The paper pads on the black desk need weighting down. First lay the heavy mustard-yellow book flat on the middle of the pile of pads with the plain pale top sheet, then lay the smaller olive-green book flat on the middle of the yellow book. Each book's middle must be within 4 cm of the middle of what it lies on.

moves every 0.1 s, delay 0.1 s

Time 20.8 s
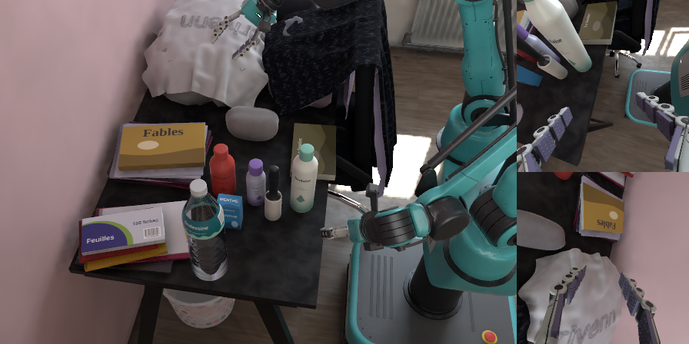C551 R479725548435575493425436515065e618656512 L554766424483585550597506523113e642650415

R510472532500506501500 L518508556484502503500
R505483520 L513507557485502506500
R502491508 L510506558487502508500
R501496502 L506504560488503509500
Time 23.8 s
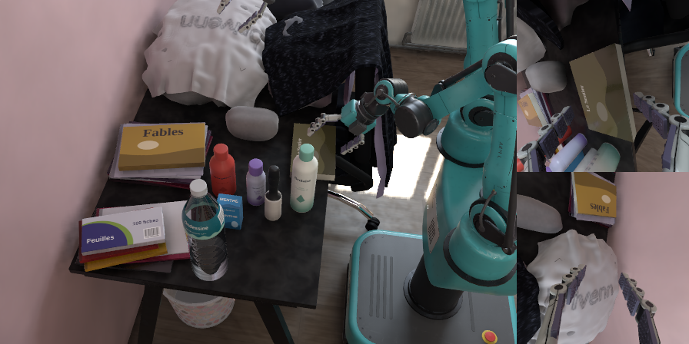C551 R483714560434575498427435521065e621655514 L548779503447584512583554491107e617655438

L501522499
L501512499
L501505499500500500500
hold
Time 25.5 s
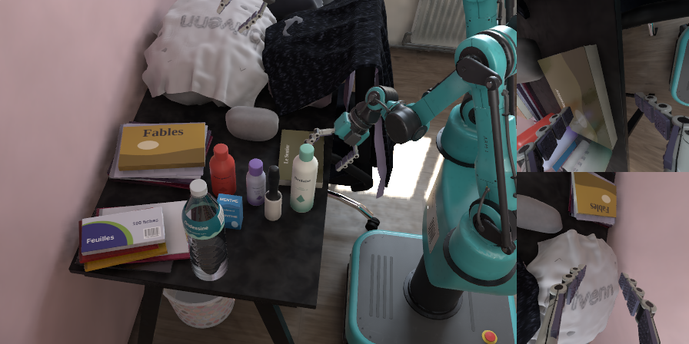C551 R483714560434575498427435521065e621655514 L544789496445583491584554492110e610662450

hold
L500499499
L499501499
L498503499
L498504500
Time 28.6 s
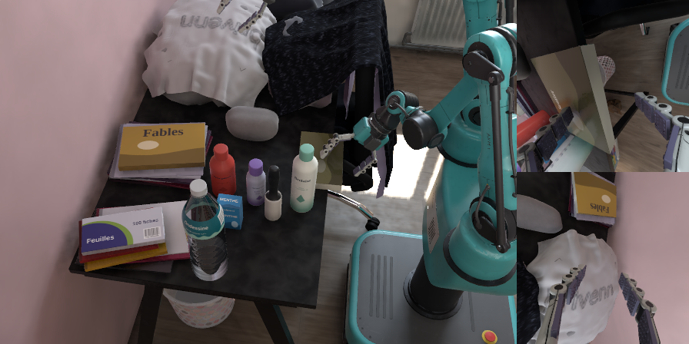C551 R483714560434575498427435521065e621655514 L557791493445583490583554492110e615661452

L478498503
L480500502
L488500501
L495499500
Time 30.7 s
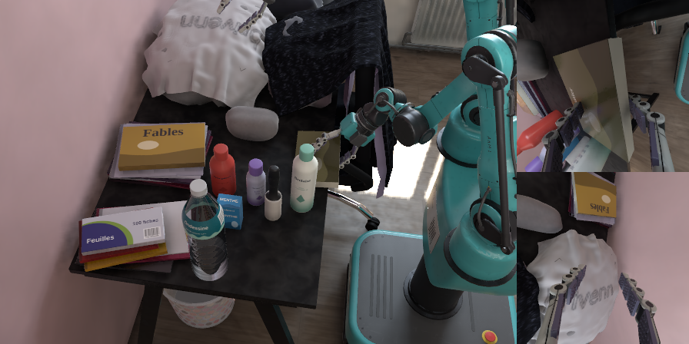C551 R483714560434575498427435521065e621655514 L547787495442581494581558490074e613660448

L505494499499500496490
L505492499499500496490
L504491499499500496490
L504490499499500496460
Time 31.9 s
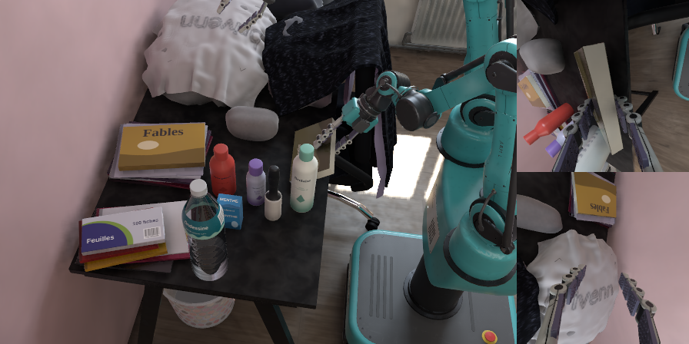C551 R483714560434575498427435521065e621655514 L546773495442582493582557490035e619654436

L485482501499501497490
L483479501500500498490
L488474500500500499490
L496471499500500499490
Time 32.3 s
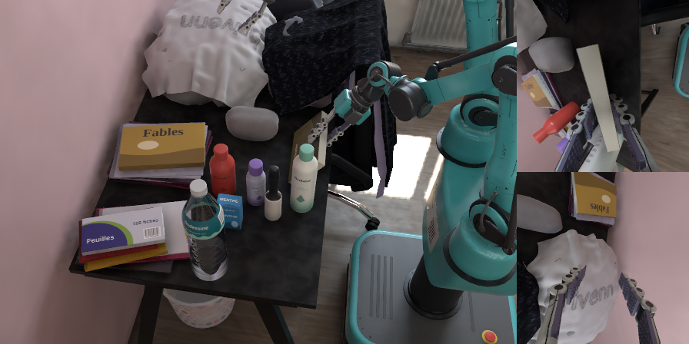C551 R483714560434575498427435521065e621655514 L541767496445583493583555490026e620653434

L501477499500500500490
L502486499500500501490
L501494499500500501490
hold
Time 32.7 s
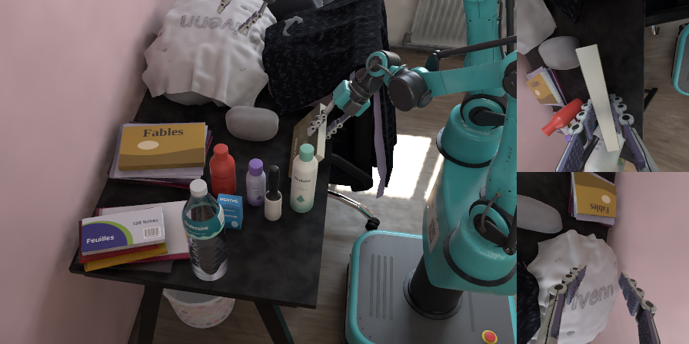C551 R483714560433575498427435521065e621655514 L540761496445583493584554490025e623652429

hold
L502490499504499501500
L503481501509498501500
L502469503514497501500
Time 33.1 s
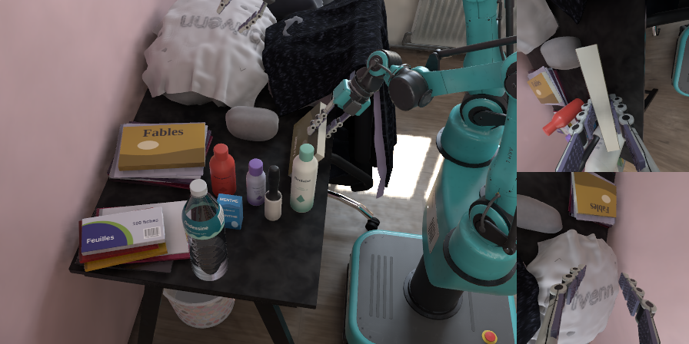C551 R483714561434575498427435521065e621655514 L540759496445583495583554492025e623652428

L497460508518496501500
L486454515519496502500
L475454521518497503500
L462461525515498504500
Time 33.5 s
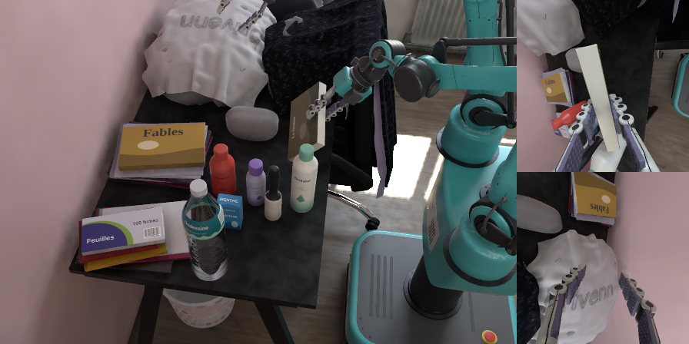C551 R483714560433575498427435521065e621655514 L536743501444582512583555509025e630650417

L453470525511499505500
L446479523507500506500
L442485519503501507500
L440491515500502507500
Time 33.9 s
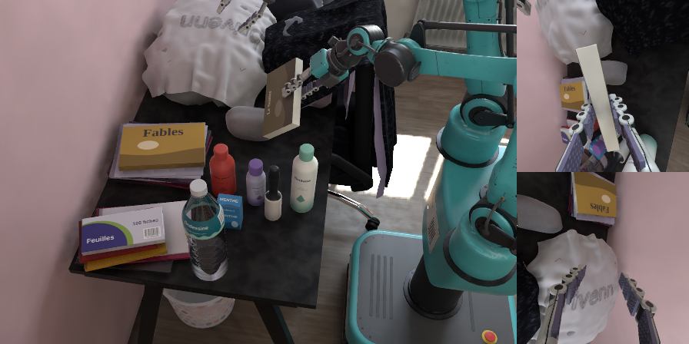C551 R483714561434575498427435521065e621655514 L518735510440577520580558515025e623651423

L439494511497502507500
L438498507494501507500
L438501503491501507500
L438503499490501506500
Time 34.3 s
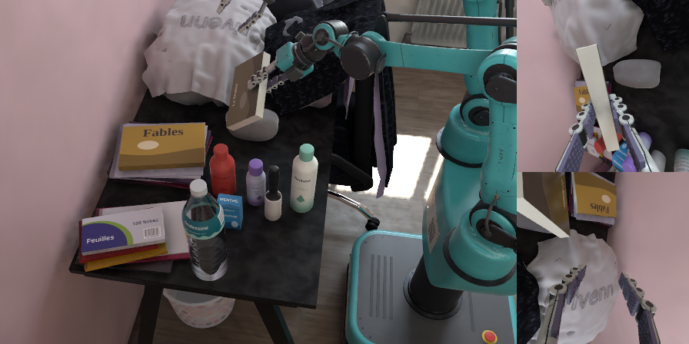C551 R483714560434575498427435521065e621655514 L495735513435574516576565510025e610655434

L438504496489500506500
L438506493488499506500
L438508490488498505500
L439510487488497504500
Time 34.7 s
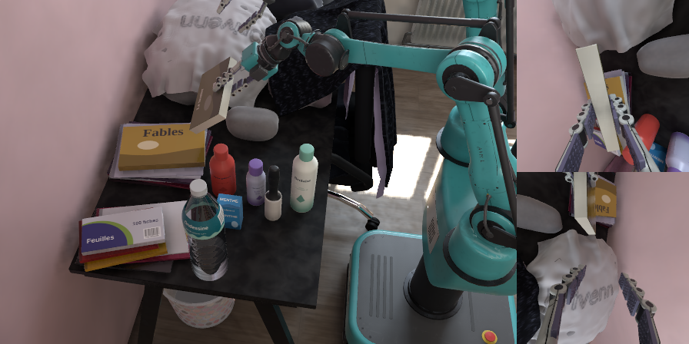C551 R483714560434575498427435521065e621655514 L475737512431572507572569502025e600662441

L440511485489496503500
L442512483491494502500
L444513481493492501500
L450515481495491500500
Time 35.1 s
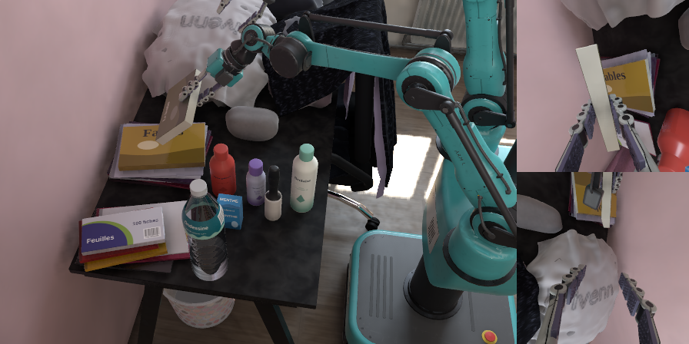C551 R483714560434575498427435521065e621655514 L450742506430571491571570498025e581678450

L457516482498492500500
L468516485499494500500
L477514489
L488509494
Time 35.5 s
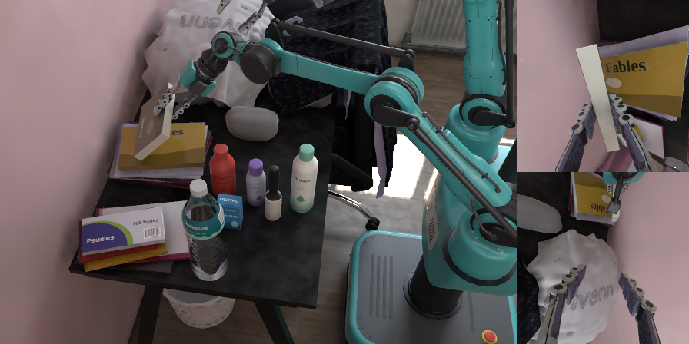C551 R483714560434575498427435521065e621655513 L437748501432571485572569502025e572689453

hold
hold
hold
L501498499
hold
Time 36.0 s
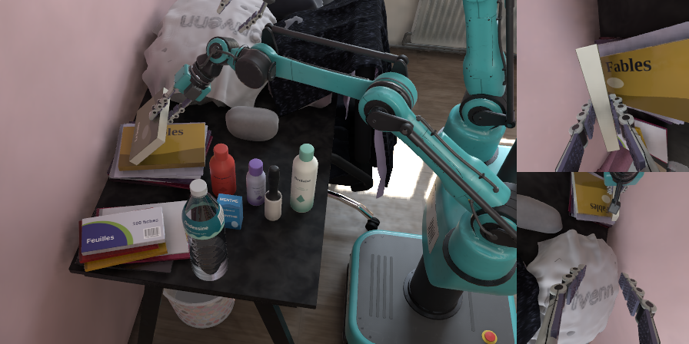C551 R483714560434575498427435521065e621655513 L435750500432571484572569502025e569693453

L501503498
L502507498500500500510
L502507498500500500509
hold
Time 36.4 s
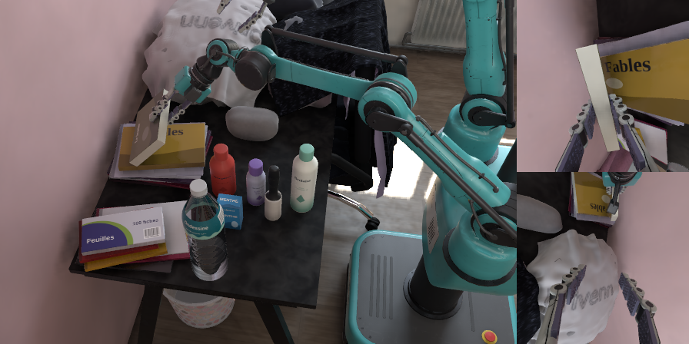C551 R483714560434575498427435521065e621655513 L435752500432571484572569502025e569693453

hold
L501499500500500501510
L504502500
L508506500500500500521
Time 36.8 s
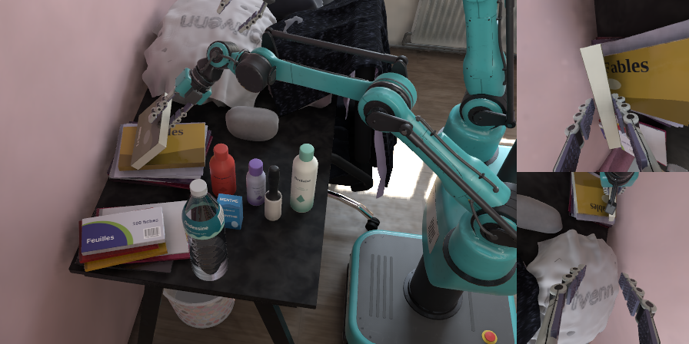C551 R483714560434575498427435521065e621655514 L435753500432571484572569502034e569693453

L511510499
L512512499501500500508
L511515499
L511517499
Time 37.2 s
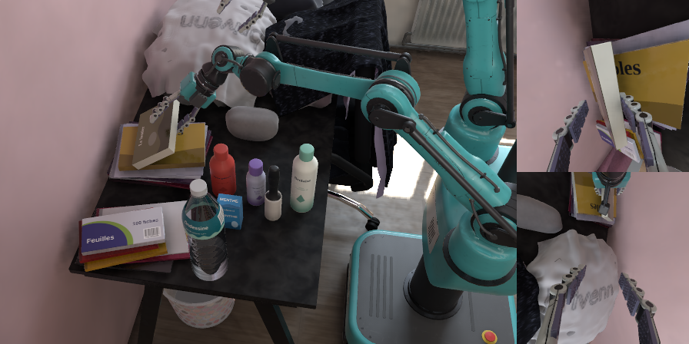C551 R483714560434575498427435521065e621655514 L438757500431571484572570502065e570691453

L510515499
L510512499
L511506499
L513502499
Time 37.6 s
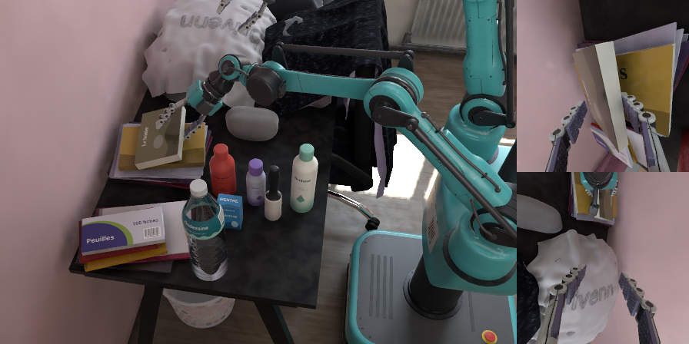C551 R483714560434575498427435521065e621655514 L442763500431571485571570502064e572690453

L514499499
L515498500
L514498500
L513498499
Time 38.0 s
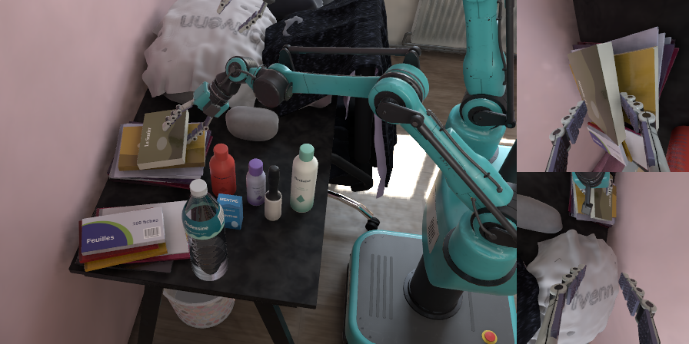C551 R483714560434575498427435521065e621655514 L447764501431571485571570502064e575686453

hold
hold
L502498499
hold
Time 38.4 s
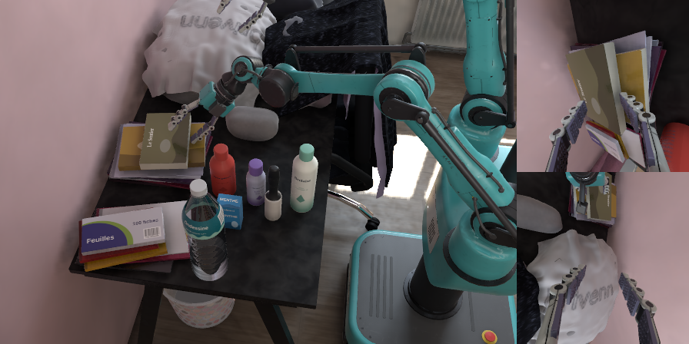C551 R483714560434575498427435521065e621655514 L449764500431571485571570502064e576685453

hold
L510487499500500497500
L520475499500500493500
L531460500500500490500
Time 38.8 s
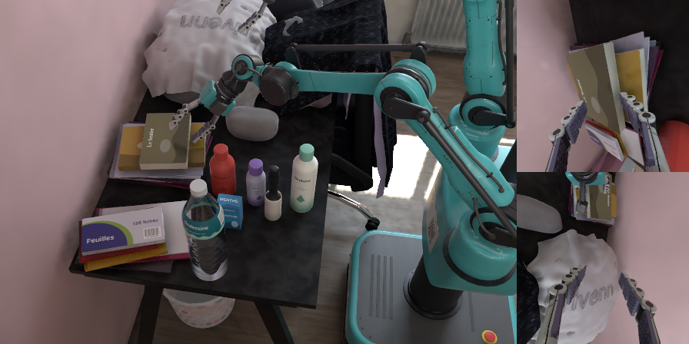C551 R483715560434575498427435521065e621655514 L452761501434573484574567502064e578682452

L537452500500500488500
L539447500500500487500
L538447500500500487500
L533453499500500488500
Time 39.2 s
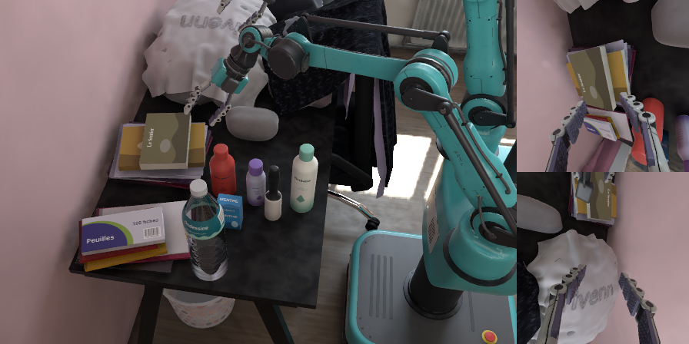C551 R483714560433575498427435521065e621655514 L464745501444582485582556502064e584675449

L526462499500500490500
L516476499
hold
hold
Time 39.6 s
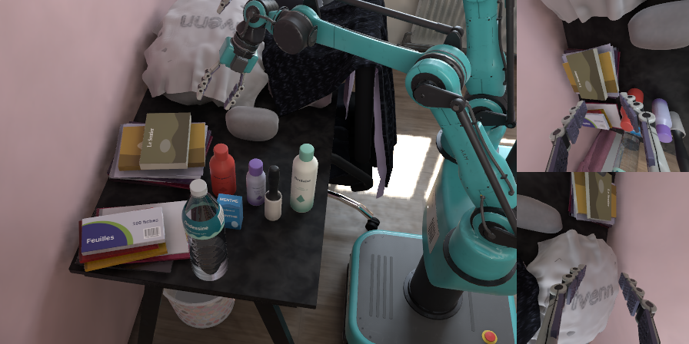C551 R483714560434575498427435521065e621655514 L473733501454587485588547502064e588670447

hold
hold
hold
hold
